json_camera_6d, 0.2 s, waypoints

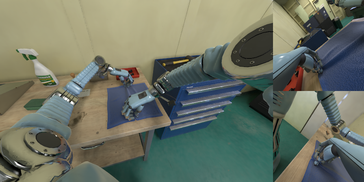R -16 131 496, 0 76 64, -97 14 -17, 7, tips 16 72 127, 25 93 127, 7 98 128, -11 92 123, -28 94 106. L -73 -45 704, 0 77 64, -97 15 -17, 1, tips 16 -76 127, 25 -94 128, 7 -94 128, -11 -92 122, -28 -94 106. Camera 1338, 0 -76 -65
{"right": {"position": [-0.016, 0.131, 0.496], "rotation": [0.223, 0.628, -0.745, -0.975, 0.143, -0.171], "gripper": 0.007, "thumb": [0.016, 0.072, 0.127], "index": [0.025, 0.093, 0.127], "middle": [0.007, 0.098, 0.128], "ring": [-0.011, 0.092, 0.123], "little": [-0.028, 0.094, 0.106]}, "left": {"position": [-0.073, -0.045, 0.704], "rotation": [0.224, 0.626, -0.747, -0.975, 0.147, -0.169], "gripper": 0.001, "thumb": [0.016, -0.076, 0.127], "index": [0.025, -0.094, 0.128], "middle": [0.007, -0.094, 0.128], "ring": [-0.011, -0.092, 0.122], "little": [-0.028, -0.094, 0.106]}}

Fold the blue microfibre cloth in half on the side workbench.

{"right": {"position": [-0.015, 0.133, 0.498], "rotation": [0.224, 0.627, -0.746, -0.975, 0.144, -0.171], "gripper": 0.003, "thumb": [0.017, 0.081, 0.124], "index": [0.024, 0.095, 0.127], "middle": [0.007, 0.099, 0.128], "ring": [-0.011, 0.095, 0.123], "little": [-0.028, 0.098, 0.106]}, "left": {"position": [-0.073, -0.043, 0.706], "rotation": [0.224, 0.625, -0.748, -0.975, 0.145, -0.171], "gripper": 0.000, "thumb": [0.017, -0.085, 0.124], "index": [0.024, -0.090, 0.126], "middle": [0.006, -0.092, 0.127], "ring": [-0.011, -0.090, 0.123], "little": [-0.028, -0.094, 0.106]}}
